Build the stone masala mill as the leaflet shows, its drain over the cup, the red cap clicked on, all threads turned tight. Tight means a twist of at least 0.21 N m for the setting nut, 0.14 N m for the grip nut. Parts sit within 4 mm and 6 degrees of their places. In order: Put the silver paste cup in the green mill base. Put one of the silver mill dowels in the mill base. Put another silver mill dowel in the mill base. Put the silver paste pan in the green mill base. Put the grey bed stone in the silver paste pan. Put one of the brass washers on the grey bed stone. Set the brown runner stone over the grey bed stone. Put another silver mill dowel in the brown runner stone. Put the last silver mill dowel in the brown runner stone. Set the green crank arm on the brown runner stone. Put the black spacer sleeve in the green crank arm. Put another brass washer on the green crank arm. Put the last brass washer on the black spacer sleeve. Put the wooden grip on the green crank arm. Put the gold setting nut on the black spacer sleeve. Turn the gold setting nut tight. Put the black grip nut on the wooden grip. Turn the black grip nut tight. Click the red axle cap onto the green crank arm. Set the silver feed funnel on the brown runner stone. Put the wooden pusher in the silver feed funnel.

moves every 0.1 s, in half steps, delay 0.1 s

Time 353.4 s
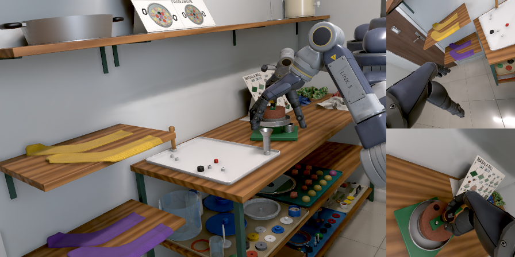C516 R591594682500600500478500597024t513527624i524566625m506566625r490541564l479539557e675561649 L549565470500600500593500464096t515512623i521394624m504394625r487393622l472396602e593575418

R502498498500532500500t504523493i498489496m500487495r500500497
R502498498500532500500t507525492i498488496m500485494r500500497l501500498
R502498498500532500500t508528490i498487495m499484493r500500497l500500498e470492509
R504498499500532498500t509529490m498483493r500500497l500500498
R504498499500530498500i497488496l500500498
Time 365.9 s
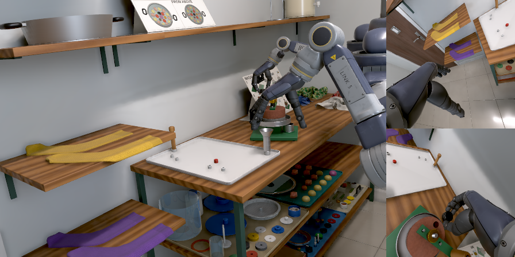C516 R586579691500600499401500510021t515527624i524564625m506562625r490543556l478542551e672553651 L549565470500600500593500464096t515512623i521394624m504394625r487393622l472396602e593575418

R570472582502490500500e497470506
R566476575500490500500t501510498i499496499
R553486556t501511498i499495499m500494498
R536498537500496498500i499495498
R519508520t501509498m500495498
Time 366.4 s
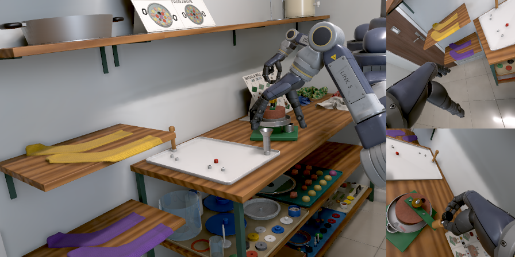C516 R599575707500600499400500504020t515527624i524563625m506562625r490543556l478542551e670548652 L549565470500600500593500464096t515512623i521394624m504394625r487393622l472396602e593575418

R507514505t501508498i499497499m500496498
R502512498
R502504498
hold
hold
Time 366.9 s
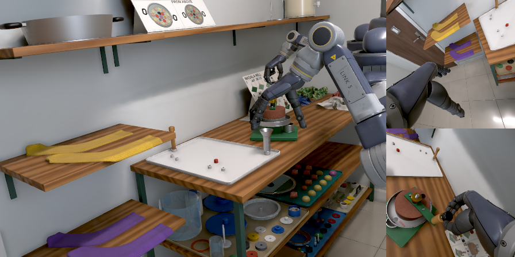C516 R600577708500600499400500504021t515527624i524564625m506562625r490543556l478542551e670549652 L549565470500600500593500464096t515512623i521394624m504394625r487393622l472396602e594575418

hold
hold
R501498496
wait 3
R498502498
R496506497
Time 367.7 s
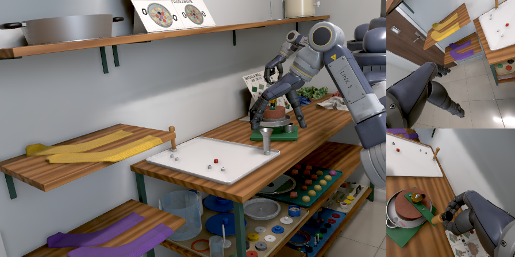C516 R599578708500600499400500504021t515527624i524564625m506562625r490543556l478542551e670549652 L549565470500600500593500464096t515512623i521394624m504394625r487393622l472396602e593575418

hold
Rt500507499r499500500
hold
hold
R503500496
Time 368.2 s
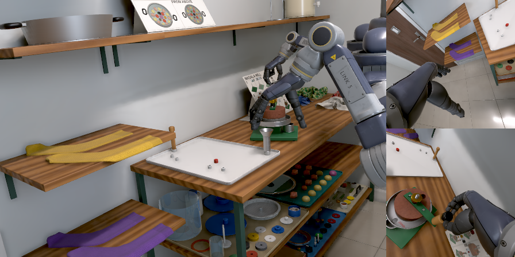C516 R599578708500600499400500504021t515527625i524564625m506562625r489543556l478542551e670549652 L549565470500600500593500464096t515512623i521394624m504394625r487393622l472396602e594575418

R505502497
R504506499
R502506498
hold
hold
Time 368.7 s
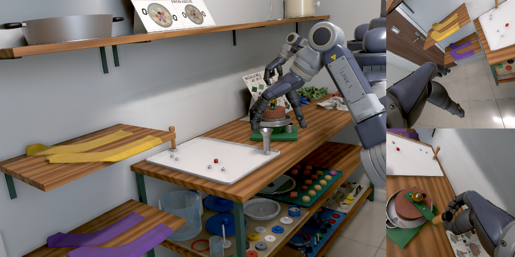C516 R599580708500600499400500504021t515527625i524564625m506562625r489543556l478542551e670550652 L549565470500600500593500464096t515512623i521394624m504394625r487393622l472396602e593575418

hold
R502504498
R502508498
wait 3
R502500498
R502500498502502500500t499509497i499495498m500495498
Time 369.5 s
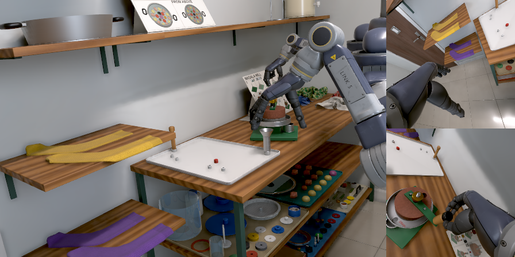C516 R599581708500600500400500504021t515527625i524564625m506562625r489543556l478542551e670551652 L549565470500600500593500464096t515512623i521394624m504394625r487393622l472396602e594575418

R503500496502510500500t499511497i499494498m500494498
R503498494500524500500
R503498496500552500500t501511497e543502489
R505498497500580500500t503513497i499493499m500492497
R505498497500590500500t503515496i499493498m500491497
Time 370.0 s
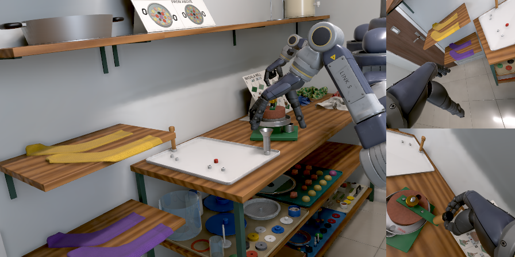C516 R600581707500600500413500549020t513529624i524564625m506563626r489543556l478542551e679552649 L549565470500600500593500464096t515512623i521394624m504394625r487393622l472396602e593575418

R503500496500590502500t503515496i499491497m500490496
R501500496500592500500
R501500496500596500500
R501500496500598498500
R501498496500602498500
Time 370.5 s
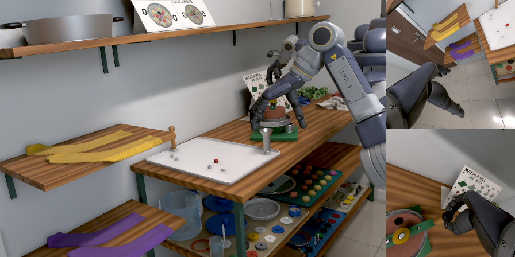C516 R600581707500600500474500597019t514529624i524563625m506563625r489543556l478542551e678547650 L549565470500600500593500464096t515512623i521394624m504394625r487393622l472396602e593575418

R500498498500608498500e413478521
R500498498500610498500
R500498498500598498500t502511497i499494498m500493497e401480510
R501498496500558498500t501504500i500499500m500498500
R501498496500510500500t501500500i500502500m500501500
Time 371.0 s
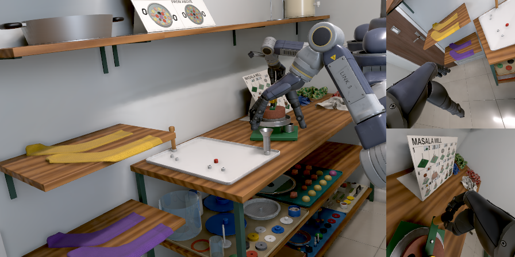C516 R600581707500600501556499583021t513527624i524564625m507563626r489543556l478542551e656542654 L548565470500600500593500464096t515512623i521394624m504394625r487393622l472396602e593575418

R502500498498458500500t500498500i500503500m500502500 L504498499
R502500498498418500500t500497500i500503500m500503500
R502500498500404500500t500496500i500504500m500505500e588516488
R500498498500402502500t501496500i500505501m500508500r500498503l500500503
R500498498500402502500m500506500r500498506l501498505e571522480
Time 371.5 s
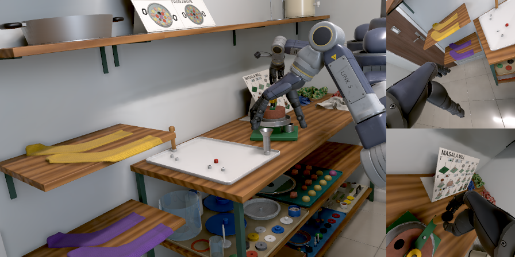C516 R600581707500600500491500600031t514523624i524569625m507570626r490542557l478542552e674546651 L549565470500600500593500464096t515512623i521394624m504394625r487393622l472396602e594575418

R500498498500402502500i499503500r500499504l501498506
R502498498500404502500
R502498500500406502500r500500502e512526492
R502498500500406502500l500500502
R502498498500406502500t500504500i500497500m500496499r500499504l500499502
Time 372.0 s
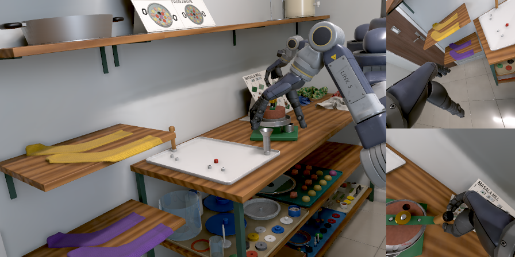C516 R600581707500600499416501554036t515521624i523572625m507573626r490541563l478540558e680553649 L549565470500600500593500464096t515512623i521394624m504394625r487393622l472396602e593575418

R500500498500404502500t500505500i500496500m500494499
R500500498502408500500t500505500i500496500e433478520
R500498498502440500500t500504500i500496500m500495500
Rt500504500i500496500m500496500l501500500
Rt500499500i500496500m500496500
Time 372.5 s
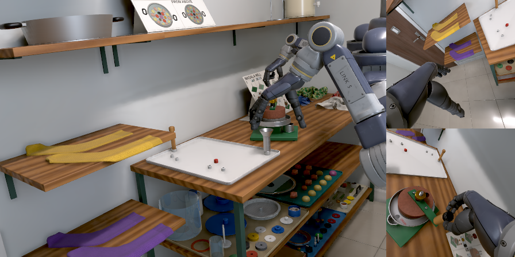C516 R599581707500600499400500494024t515527625i523566625m507565625r490540565l478539559e668550652 L549565470500600500593500464096t515512623i521394624m504394625r487393622l472396602e593575418

R502498498500506500500i500496500m500501500
R502498498500538500500t500502500i501500500m500499500
R504498499500574498500t501509498i500498499m500497499
R504498499502590500500t501514497i499495499m499494498r500501497l500500497e564508481
R502498498502592500500t502517495i498491497m499491496r500500497l501500497
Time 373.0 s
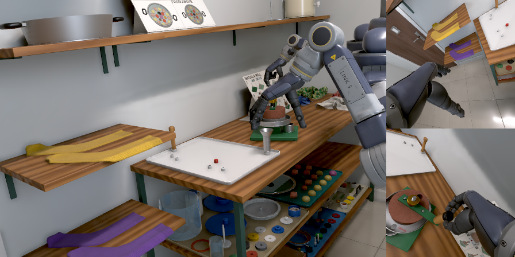C516 R600581707500600500408500539021t515529624i524565625m506565625r490540565l479539559e679553649 L549565470500600500593500464096t515512623i521394624m504394625r487393622l472396602e593575418

R500498498500592500500r500500497e518504493
R500498498500594500500i498490497m500490497r500500497l501501497
R500498498500596502500t501516495m500491497
R502498498500596500500r500501497l500500498
R502498498500596500500r500501497l500500498e441472520
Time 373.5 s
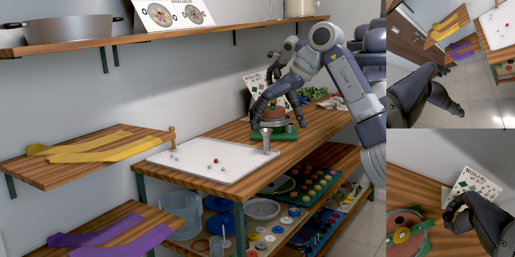C516 R600582707500600500473500596020t515529624i524564625m506564625r490540560l479540554e677550650 L549565470500600500593500464096t515512623i521394624m504394625r487393622l472396602e593575418

R502498498500596500500t502514496i499491497m500492497l500500498
R502498498500596498500t502515496r500501498l500501498e418466517
R502498498500594498500t501511497i499493498m500494498
R502496498500564500500t500505499i499498499m500498499l501500500
R502498498500522500500t499500500i500501500m500501500r500499501l500499501
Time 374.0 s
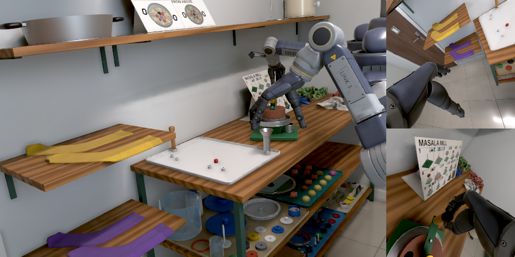C516 R599581707500600500551500586021t515528624i524564625m506564625r490541557l479541552e658544654 L549565470501600500593500464096t515512623i521394624m504394625r487393622l472396602e594575418

R504498499500470500500t500499500i500502500m500502500e529496499
R504498499500428500500t500498500i500503500m500503500
R504498499500408500500t500497500i500504500m500504500
R500500498500402502500t500494500i500506500m500506500r500500502l501500502e582522483
R498500498500402502500t500495500l501500503
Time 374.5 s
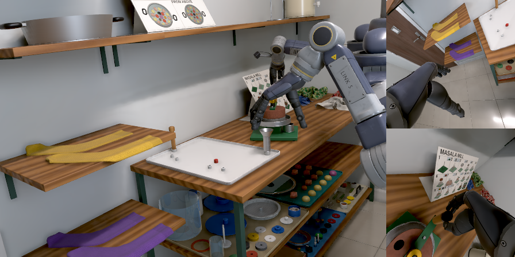C516 R600582707501600500484500599033t514523625i524571625m506571625r490540559l479540554e673547652 L549565470500600500593500464096t515512623i521394624m504394625r487393622l472396602e593575418

R500498498500404502500r500501504e554526481
R500498498500404502500r500500504
R500498500502406502500t501500500l500500502
R500498500501408504500r500500502e496518499
R502498498499408504500t500502500m500499500r500500503l500500503
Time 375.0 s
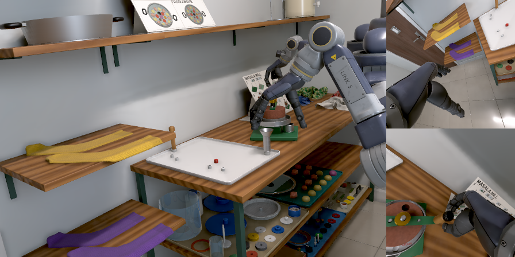C516 R600582707501600500418501557036t515521625i524572625m506572625r490540564l479539557e680553649 L549565470500600500593500464096t515512623i521394624m504394625r487393622l472396602e593575418

R502496498500406502500t500506500i500496500m500495500
R500498498502406500500m500495500
R500498498502430502500t500505500i500496500m500495500
Rt500505500i500496500m500495500
R502498498500494500500t500499500i500496500m500495500
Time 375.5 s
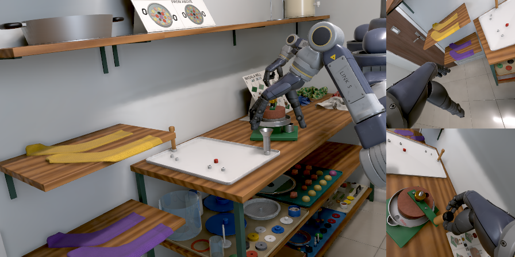C516 R600581707499600499400499494024t515527625i524566625m506565626r490540566l478539559e668551652 L549565470500600500593500464096t515512623i521394624m504394625r487393622l472396602e593575418

Rt500499500i499496501m500495500
R502498498500526498500i499496500m500500499e528502493
R504500501500566498500i500494500m500500499
R504500499502588500500t500504499i500498499m500497499
R504498499502594500500t501511497i499495498m500493498r500500498l500500499e554502483
